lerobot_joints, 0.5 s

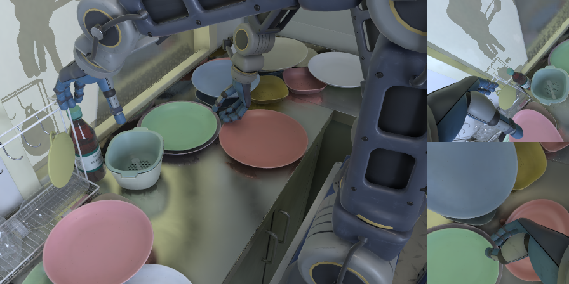R joints 34 25 20 127 8 23 110, 614 -203 48, 54 54 -64, -45 -45 -77, 16, tips 13 25 104, 18 54 105, 3 53 105, -11 55 102. L joints 3 -4 -3 116 7 31 -11, 628 159 285, 0 0 -100, -100 0 0, 81, tips 13 10 103, 18 -89 104, 3 -89 105, -11 -90 102. Torso joints 481. Camera 204 473 654, 40 -62 -67, -85 -53 -1
{"right_j1.pos": 34.4, "right_j2.pos": 25.5, "right_j3.pos": 19.5, "right_j4.pos": 127.0, "right_j5.pos": 8.3, "right_j6.pos": 22.8, "right_j7.pos": 110.3, "right_grip.pos": 20, "right_thumb_x.pos": 12.6, "right_thumb_y.pos": 24.7, "right_thumb_z.pos": 104.5, "right_index_x.pos": 17.7, "right_index_y.pos": 53.6, "right_index_z.pos": 105.5, "right_middle_x.pos": 2.9, "right_middle_y.pos": 53.5, "right_middle_z.pos": 105.0, "right_ring_x.pos": -10.5, "right_ring_y.pos": 54.7, "right_ring_z.pos": 101.8, "left_j1.pos": 3.5, "left_j2.pos": -3.7, "left_j3.pos": -2.9, "left_j4.pos": 116.3, "left_j5.pos": 7.2, "left_j6.pos": 30.8, "left_j7.pos": -11.3, "left_grip.pos": 100, "left_thumb_x.pos": 12.6, "left_thumb_y.pos": 10.3, "left_thumb_z.pos": 103.3, "left_index_x.pos": 17.8, "left_index_y.pos": -89.0, "left_index_z.pos": 104.3, "left_middle_x.pos": 3.4, "left_middle_y.pos": -89.5, "left_middle_z.pos": 105.3, "left_ring_x.pos": -10.6, "left_ring_y.pos": -90.1, "left_ring_z.pos": 102.1, "t1.pos": 480.5}

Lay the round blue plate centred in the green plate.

{"right_j1.pos": 38.1, "right_j2.pos": 18.0, "right_j3.pos": 12.2, "right_j4.pos": 125.7, "right_j5.pos": 9.3, "right_j6.pos": 31.4, "right_j7.pos": 115.3, "right_grip.pos": 30, "right_thumb_x.pos": 12.4, "right_thumb_y.pos": 20.2, "right_thumb_z.pos": 104.5, "right_index_x.pos": 17.7, "right_index_y.pos": 57.0, "right_index_z.pos": 105.5, "right_middle_x.pos": 2.9, "right_middle_y.pos": 57.1, "right_middle_z.pos": 105.0, "right_ring_x.pos": -10.7, "right_ring_y.pos": 58.2, "right_ring_z.pos": 101.8, "left_j1.pos": 3.5, "left_j2.pos": -3.7, "left_j3.pos": -2.9, "left_j4.pos": 116.3, "left_j5.pos": 7.2, "left_j6.pos": 30.8, "left_j7.pos": -11.3, "left_grip.pos": 100, "left_thumb_x.pos": 12.6, "left_thumb_y.pos": 10.3, "left_thumb_z.pos": 103.3, "left_index_x.pos": 17.8, "left_index_y.pos": -89.0, "left_index_z.pos": 104.3, "left_middle_x.pos": 3.4, "left_middle_y.pos": -89.5, "left_middle_z.pos": 105.3, "left_ring_x.pos": -10.6, "left_ring_y.pos": -90.1, "left_ring_z.pos": 102.1, "t1.pos": 480.5}
